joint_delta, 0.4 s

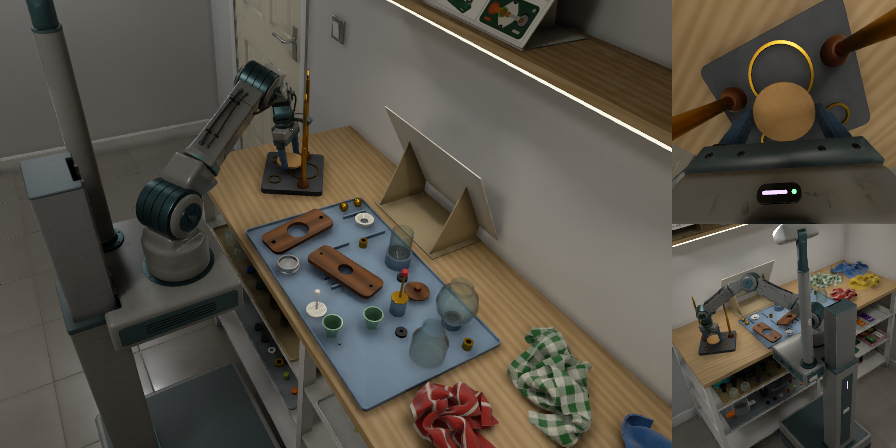R joints -30 60 24 69 -37 59 -67, 561 405 60, 11 -14 -98, -77 -64 0, 87. Torso joints 601. Base. Camera -140 -964 1024, 43 65 -63, 86 -51 7

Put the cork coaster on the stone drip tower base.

R505502501496503502494494 B500500500
